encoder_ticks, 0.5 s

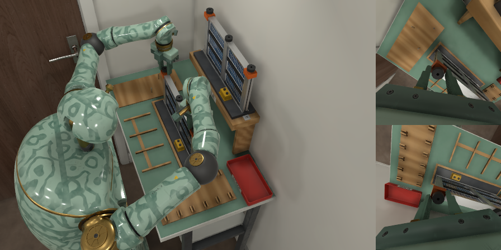R joints 118 -10 -95 70 -105 108 10, 462 116 218, 0 0 -100, -56 83 0, 36. L joints 102 77 -74 101 -137 135 5, 448 452 218, 0 1 -100, 52 -86 -1, 35. Torso joints 264. Base. Camera 176 -625 1259, 20 58 -79, 95 -32 1
3393,1936,965,2839,848,3272,2159,36,3204,2926,1200,3200,488,3582,2109,35,264,0,0,2048

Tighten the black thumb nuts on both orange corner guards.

3410,1935,943,2839,883,3250,1525,36,3130,2919,1288,3196,452,3617,2794,35,264,0,0,2048
